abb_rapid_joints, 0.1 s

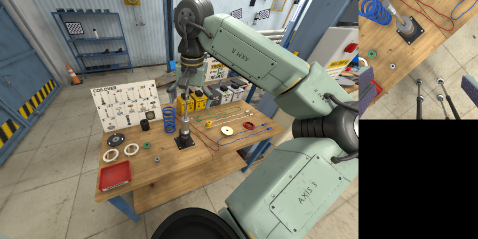R joints 46 112 -55 108 -62 110 -102, 609 99 375, 12 1 -99, -7 -100 -2, 120. Torso joints 606. Base. Head 17 41. Camera 237 25 623, 72 22 -66, 30 -96 0
MoveAbsJ [45.5,112.5,-55.1,107.5,-62.4,110.4,-102.0], vmax, fine, tool0;
g_MoveTo 119.9;
Set_torso [605.6];
Set_base [0.0,0.0,0.0];
Set_head [17.2,40.9];

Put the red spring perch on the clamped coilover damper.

MoveAbsJ [51.0,109.6,-58.3,109.3,-68.7,106.8,-107.1], vmax, fine, tool0;
g_MoveTo 95.9;
Set_base [0.0,-0.3,0.0];
Set_head [17.0,40.9];
